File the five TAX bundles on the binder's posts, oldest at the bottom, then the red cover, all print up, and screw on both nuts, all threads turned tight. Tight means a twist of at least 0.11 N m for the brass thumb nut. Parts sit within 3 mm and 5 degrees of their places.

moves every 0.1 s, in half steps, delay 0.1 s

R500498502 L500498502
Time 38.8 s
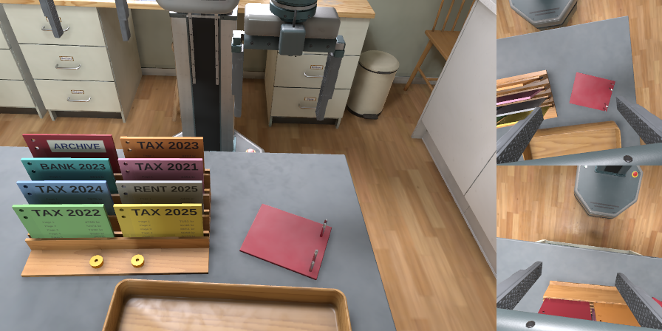C545 R425593432500600500600500501128e344539455 L519596376500600500600500500128e571540444

B502504500
B506514501
B511528501
B515541502
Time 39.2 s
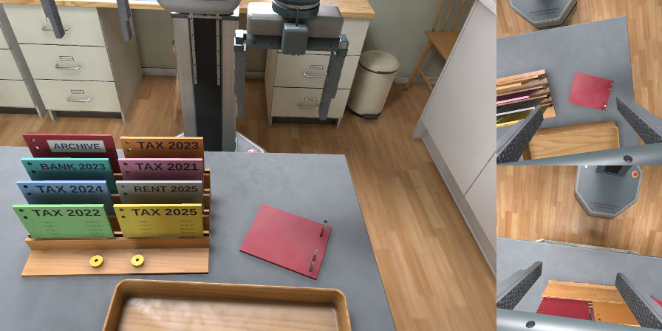C545 R427593431501600500600499501128e346539454 L521595375501600500600499501128e573540443

B519551502
B521556503
B522556503
B520552503
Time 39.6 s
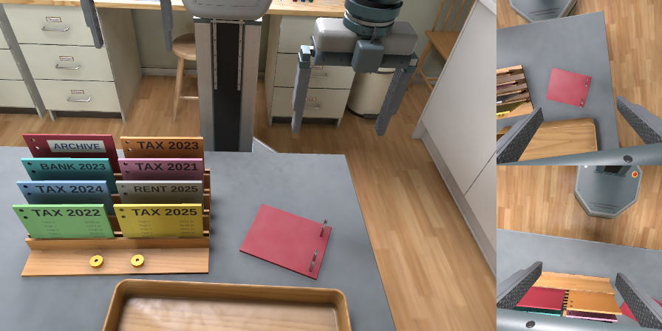C545 R452593422500600500600500502128e368539446 L547596367500600500600500501128e593540436

B517543502
B512532501
B507518501
hold
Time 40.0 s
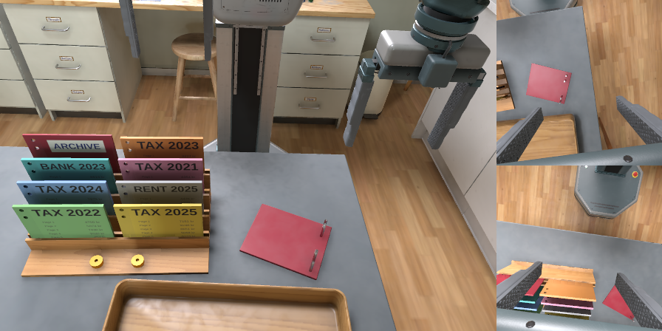C545 R468593416499600501600501502128e386539438 L564596361500600500600500502128e613539430

hold
hold
hold
L508502500
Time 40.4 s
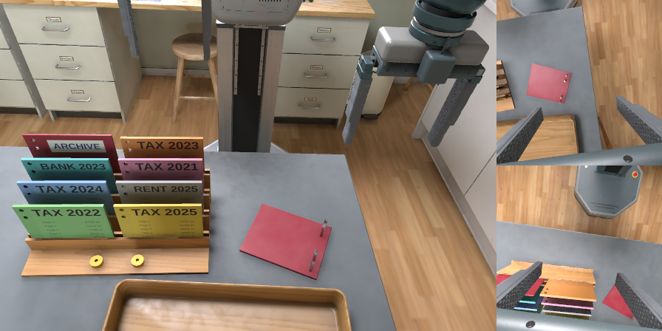C545 R468593416500600500600500502128e388539438 L563595362500600500600500502128e614539430

hold
hold
hold
hold
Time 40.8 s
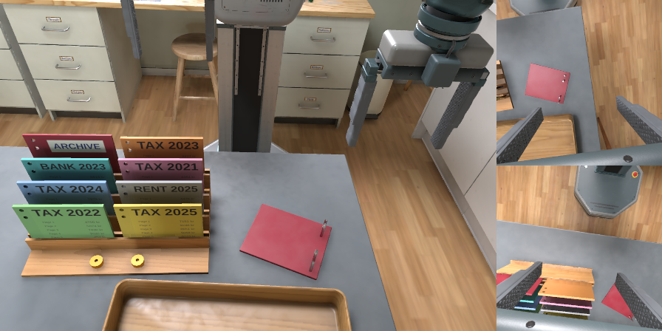C545 R469593415500600500600500502128e388539438 L565596361500600500600500502128e615540430

R500502502 L500502502
R500512502e502518498 L502514502e494518496
R502530502e502534498 L502530502e494536496
R500548502e502552498 L502548502e494552496
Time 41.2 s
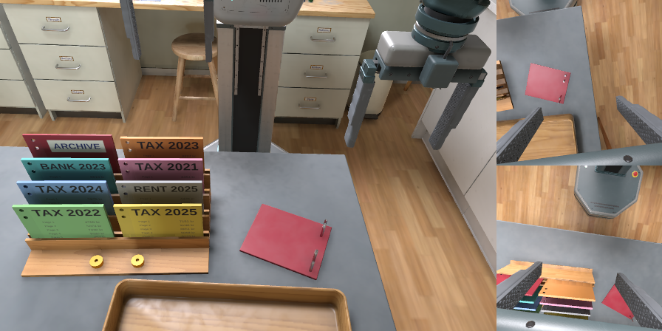C545 R469595416500600500600500502128e388540438 L564597361500600500600500502128e615540430

R500562502e502562496 L500560502e496562496
R500562502e500562496 L500560502e496560496
R500554502e502556496 L500554504e496556496
R500546502e502550498 L500546504e494552496
